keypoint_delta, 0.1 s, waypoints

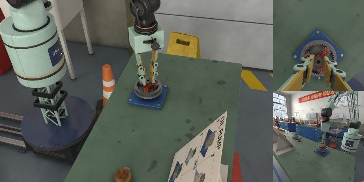R 5 849 1046, 0 100 0, -95 0 -32, 26. Camera 952, -3 66 75, 100 5 0

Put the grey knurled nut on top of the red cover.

R500500500490500483510500516
